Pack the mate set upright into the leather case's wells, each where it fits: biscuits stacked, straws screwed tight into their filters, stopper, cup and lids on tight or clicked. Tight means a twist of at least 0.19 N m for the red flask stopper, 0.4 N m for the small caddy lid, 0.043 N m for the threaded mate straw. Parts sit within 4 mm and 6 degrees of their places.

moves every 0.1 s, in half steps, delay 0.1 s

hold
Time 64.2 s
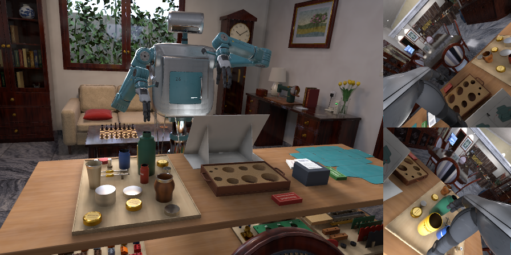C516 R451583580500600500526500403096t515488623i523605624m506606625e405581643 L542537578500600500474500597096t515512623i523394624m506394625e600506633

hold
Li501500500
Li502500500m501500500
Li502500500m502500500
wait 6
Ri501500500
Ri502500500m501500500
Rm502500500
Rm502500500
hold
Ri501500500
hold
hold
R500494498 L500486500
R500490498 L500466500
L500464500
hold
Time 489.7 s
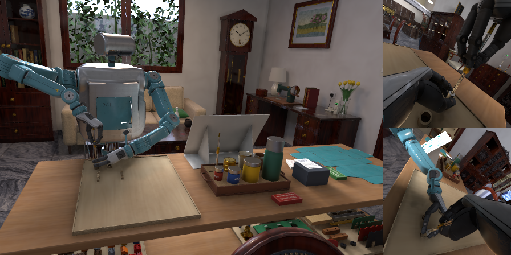C516 R399607545500600501594501466004t514533624i524552626m506552625e309531551 L400632545410542514515500599009t515465624i524442625m506440625e477602627

R499500498498598501500
R500500500497608500500
R501500502497610500500
R501500502498608501500e617498479
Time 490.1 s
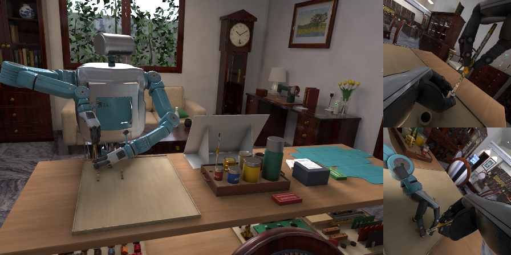C516 R399607545500600501554501416004t514533624i524552626m506552625e318537547 L400632545410542514515500599009t515465624i524442625m506440625e477602627

R501500502500608503500e619492488
R501500502500610503500e613498496
R501500502500606503500e598498503
R501500502500592503500e581476511
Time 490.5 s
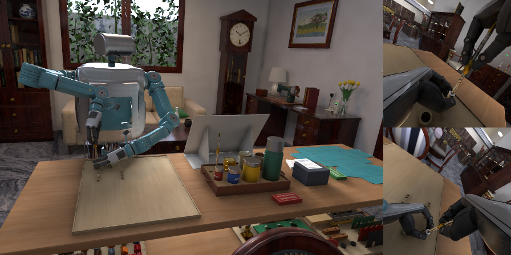C516 R399607545501600501479501402003t512534624i524551625m506553626e340536544 L400632545410542514515500599009t515465624i524442625m506440625e478602626

R500500503498572501500t504509497i499496498m500495497e560472513
R500500500498540501500t502502500i500499500m500498499
R500498500498514501500t502499500i500502500m499500500
Rt502498500i500502500m500501500
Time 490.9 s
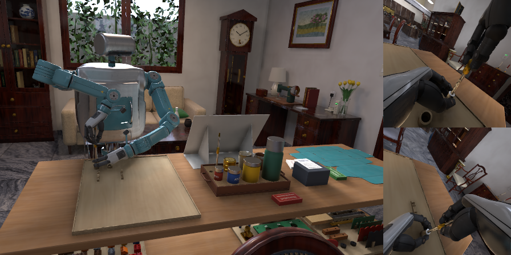C516 R400607545501600500434501425003t509534624i524551625m506554626e352533546 L400632545410542514515500599009t514465624i524442625m506440625e477602627

R500500500t502498500i500503500m500501500
Rt501498500i500502500m500502500
Rt501494500i500508500m500508500
Rt502495500i500512499m500509499
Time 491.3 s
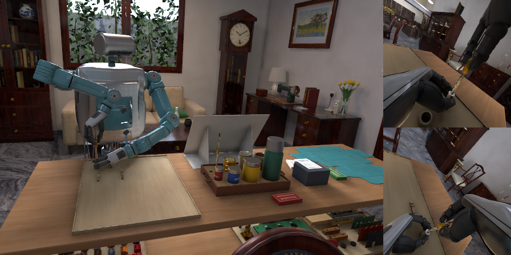C516 R399607545500600500433500426009t511531624i524555626m506555626e352533546 L400632545410542514515500599009t515465624i524443625m506440625e478602627

Rt503498500m501506499
Rt503501500i500504500
Rt502503500
hold
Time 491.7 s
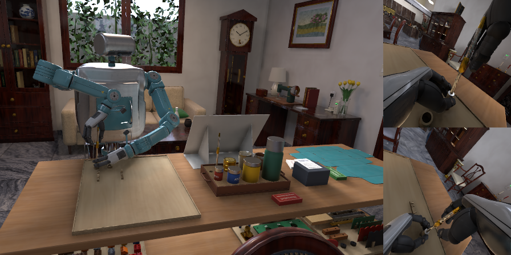C516 R399607545500600500433500426021t514528624i524565625m506563625e352533546 L401632545410542514515500599009t515465624i524443625m506440625e478602627

R502498499500494500500i500499500
R502498499500474500500
R500500500500448500500
R497500500500426500500e452482498 Lt503481493i497510496
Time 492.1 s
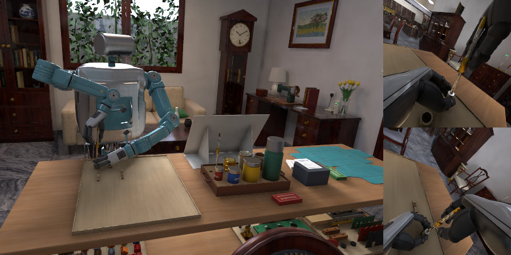C516 R400607545500600500448500415019t515530624i524564625m506564625e349532546 L401632545410542514515500599009t515465624i524443625m506440625e478602627

R497500500500412500500
R500500500500404500500
R500500500502404499500e411490505
R500500500502404499500
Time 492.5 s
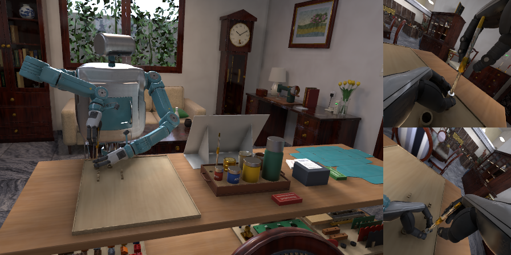C516 R399607545500600500503500400019t515530624i524564625m506564625e339530545 L401632545410542514515500599009t515465624i523443625m506440625e478602627

R500498500500408500500i500499500
R497500500500420500500e417504516
R498500501500436500500
R500500500500464497500
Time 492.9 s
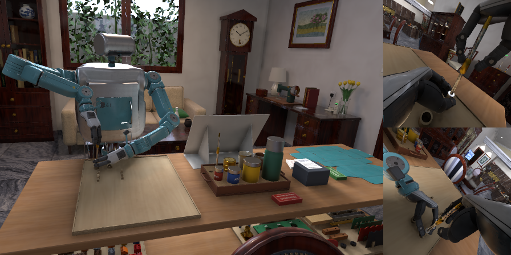C516 R399607545499600500560500420019t515530624i524565625m506564625e320530548 L401632545410542514515500599009t515466624i523443625m506440625e478602627

Lt502480493i499509497
R500500500500498500500i499498500
hold
R500500500
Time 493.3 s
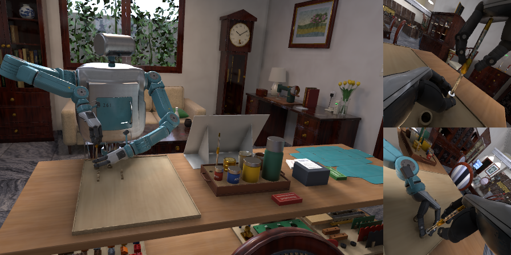C516 R399607545500600500568500427019t515530624i524564626m506564625e316530549 L400632545410542514515500599009t515466624i523443625m506440625e478602627

Ri500498500
hold
hold
R507500502t500497500i500502499m500503500
R514500504i500503499
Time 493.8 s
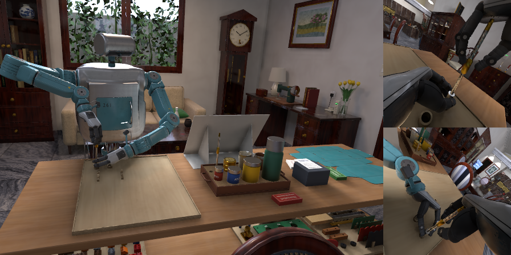C516 R399607545500600500568500427018t515530624i524563626m506564625e316530549 L400632545410542514515500599009t515466624i523443625m506440625e478602627

R513500503
Ri500502500
hold
hold
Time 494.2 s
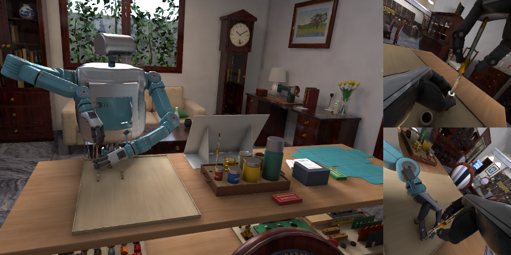C516 R401607545500600500568500427024t515527624i524566625m506566625e318530548 L401632545410542514515500599009t515465624i523443625m506440625e478602626

hold
R503500497
R505500493t500501500i500499500m500498500
Rt500504500i500497500m500495500
R500500497
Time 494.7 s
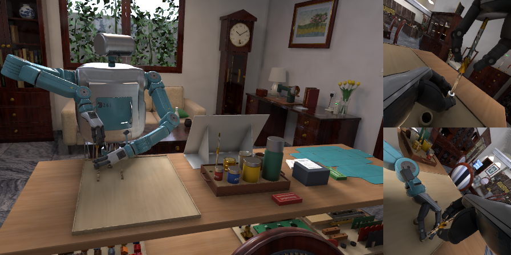C516 R402607545500600500568500427023t515528624i524566625m506565625e319530548 L401632545410542514515500599009t515465624i523443625m506440625e478602626

Ri500496500m500495500
Rt500503500i500496500m500495500
Rm500495500
Rt500503500i500496500m500495500
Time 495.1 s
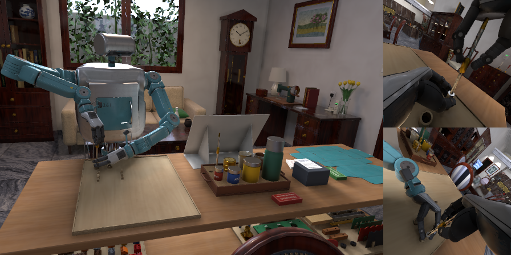C516 R402607545500600500568500427013t515532624i524561625m506559625e319530548 L401632545410542514515500599009t515465624i523443625m506440625e478602626

Rt500503500i500496500m500495500
Rm500499500
Rt500498500i500496500
R500502500i500496500m500501499 Lt501480492
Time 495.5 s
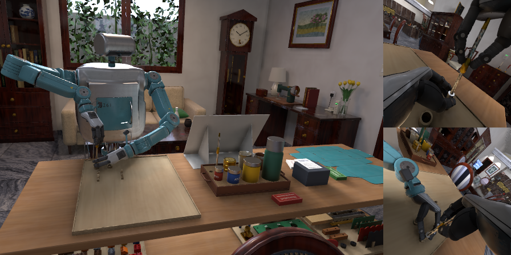C516 R402607545500600500568500427008t515533624i524557625m507556626e319530548 L401632545410542514515500599009t515465624i523443625m506440625e478602626

Ri500496500
Ri500495500
Rt500504500i500499500m500498500
Rt501508498i499498498m500496498
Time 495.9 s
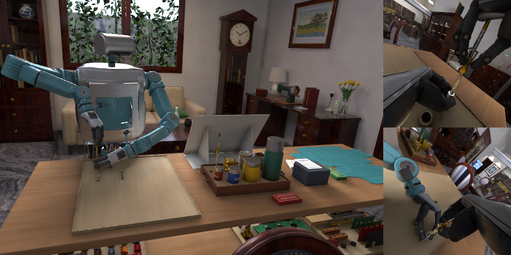C516 R402607545500600500568500427008t515531624i524553626m507557625e319530548 L400632545410542514515500599009t515465624i523443625m506440625e478602627

Rt501509498
Ri499497498m499495498
Ri499497499
Rt500508498i499496499
Rm500495498
Rm500494498
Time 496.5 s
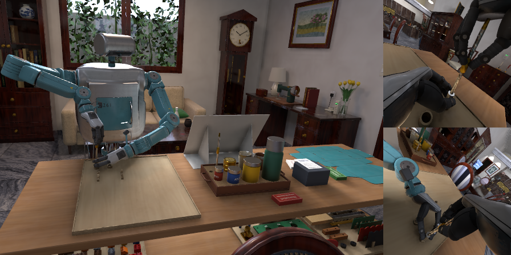C516 R402607545500600500568500427005t515534624i523553625m506556625e319530548 L401632545410542514515500599009t515465624i523443625m506440625e478602626

hold
Rt501509498
Rt501509497
Rt501510497
hold
R500500500501506502500i499496499m499493497
R497500500501528502500
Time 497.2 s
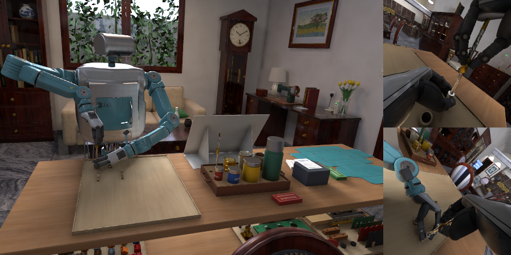C516 R402607545500600500568500427004t515535624i523553625m506556625e319530548 L401632545410542514515500599009t515465624i523443625m506440625e478602626

R496500501500556500500t500510497e546492491
R494500502500584500500t501511496i499495498m500492496
R494502502500602500500t502512496e599496489
R494502502500610500500t503513496m500491496
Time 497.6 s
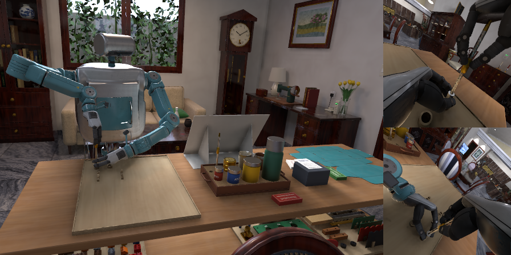C516 R401607545500600501538501407004t513535624i523551625m506556626e327529546 L400632545410542514515500599009t515465624i523442625m506440625e478602626

R494500502498608501500i499497499
R494500502500596503500t505513496i500499499m499490495e577516499
R495500504501578502500
R497500503500546500500t507512496m499488494
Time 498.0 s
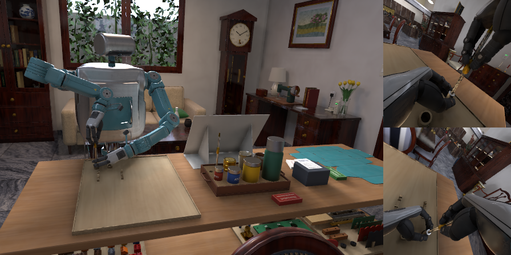C516 R400607545500600500465500406003t511536623i523549624m507557626e346531545 L400632545410542514515500599009t514465624i523442625m506440625e477602626

hold
hold
hold
Rt508511497i500500501
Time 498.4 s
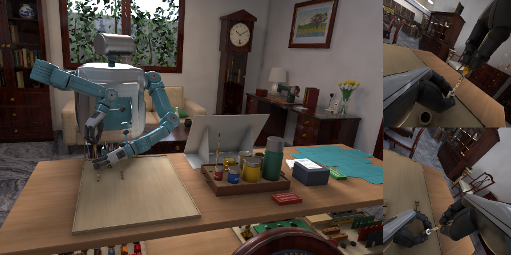C516 R399607545500600500447500415002t511536623i523549623m507558626e349533545 L400632545410542514515500599009t514465624i523442625m506440625e478602626

hold
hold
hold
Ri500501500m498486493 Lt501486495i499508497m500507498
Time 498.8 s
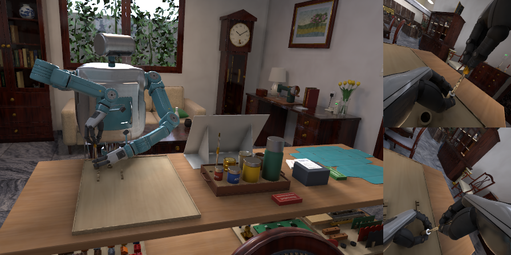C516 R399607545500600500447500415001t517537624i523548624m507558626e349533545 L400632545410542514515500599009t514465624i523442625m506440625e478602626

Lt500495499i500503499m500502499
Rt501510497 Lt500501500i500499500m500499500
Lt500501500i499498500
Lt500501500i499498500m500498500
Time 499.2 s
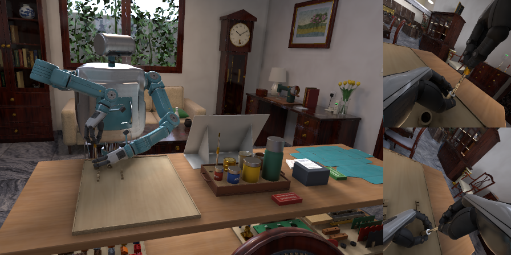C516 R399607545500600500447500415001t518537624i523549624m505556626e349533545 L400632545410542514515500599013t514467624i524441626m507439625e478602626

Rt498510496 Lt500501500i500498500m500497500
Lt500505500i500493500m500494500
Rt496510497 Lt501508500i500493500
Lt501506500i500494500
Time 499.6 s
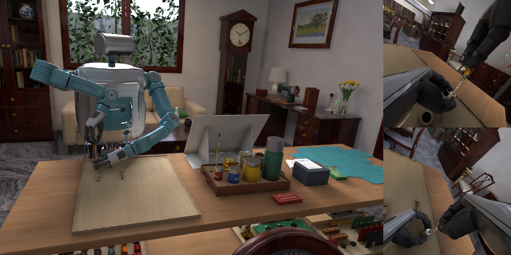C516 R399607545500600500447500415000t519537623i523550624m505555625e349533545 L401632545410542514515500599021t514471624i523436626m507434625e478602626

Lt501502500
Lm500499500
Rt495510496m500489494
hold
hold
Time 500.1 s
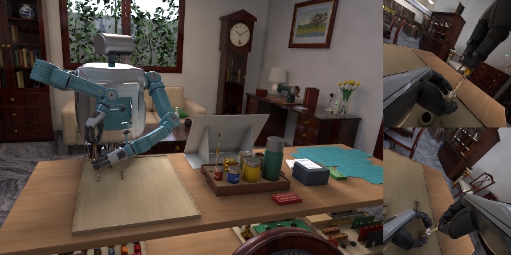C516 R399607545501600500447500415001t518537624i523550624m505556626e349533545 L401632545410542514515500599028t515474624i523432626m507432625e478602627

hold
Rt495510496i500501500
L504498499
L525488495
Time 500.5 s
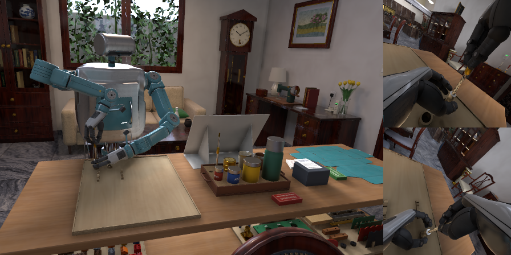C516 R399607545500600500447500415001t517536624i523550624m506556626e349533545 L401632545410542514515500599028t515474624i523432626m507432625e478602626

L549476494
Ri499496499m500490495 L573462498499500496500
L586448508498498491500
L596434520499494483500
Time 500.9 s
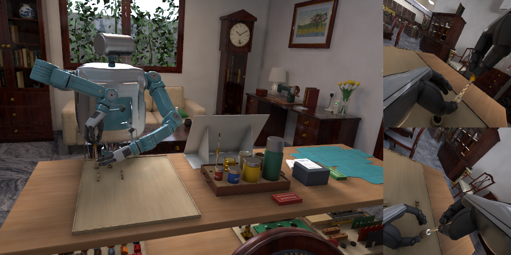C516 R399607545501600500447500415002t517536624i523550624m506556626e349533545 L409628544411543513515500599028t515474624i523432626m507432625e483599628

Rt495511496i500499500m499489494 L599428533498490476500e602422541
L597424540496488470500e600408547
L595424544498488468500e586408552
L593424545499490467500e571414556
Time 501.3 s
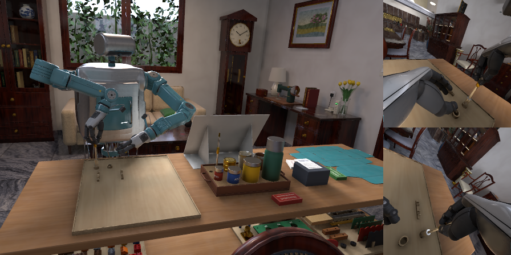C516 R399607545501600500447500415002t515535624i523548624m506556626e349532545 L430614550418557506508500600028t515474624i523432626m507432625e503585636

R500496500t497511497i499498499 L593424545499490467500e559420557
R500474500 L593424545500488469500
R500454500 L593424548502488468500
R500446500i500501500e490462510 L592424549502490468500
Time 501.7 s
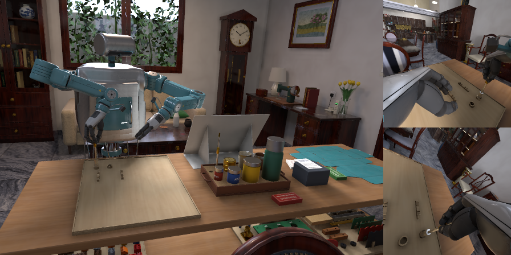C516 R399605545500600500447500415002t514535624i523547623m506556626e349532546 L450599559433575499499500600028t515474624i523432626m507432625e516568648

R500454500e499458514 L592426549502490468500
R500472500e498470510 L592428549504490466500
L593428551505488468500
L593430551505488468500
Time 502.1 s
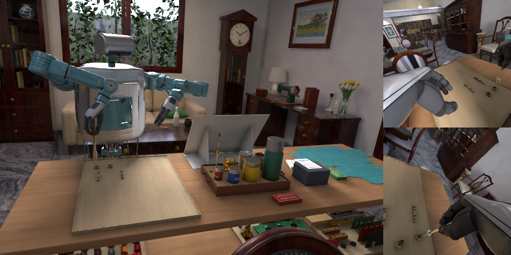C516 R399596545501600500447500415002t514535624i523548623m506556626e347524548 L470584569453588495490501600028t515474624i523432626m507432625e521556661

L593432551506488467500
L596432551506490467500
L594434552508490468500
L590440551509488470500
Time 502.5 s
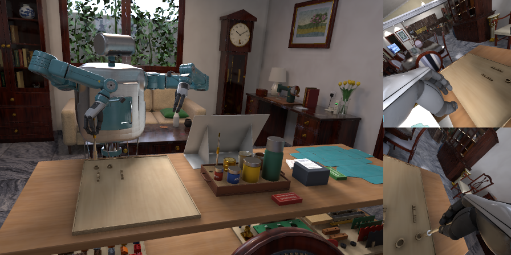C516 R399596545501600500447500415002t514535624i523548623m506556626e347524548 L493568581478597495480501598028t515474624i523432626m507432625e522547673

L586450549510490471500
L579462544508492475500
L570474539506494482500
L554496528504496489500
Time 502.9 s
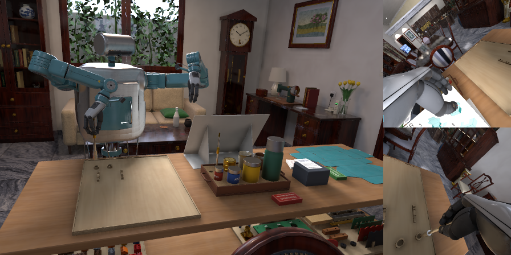C516 R399596545501600500447500415002t514535624i523548623m506556626e347524548 L509559591495600498474500597028t515474624i523432626m507432625e521544678

L536512519502498493500
L518514509
L505504503
hold
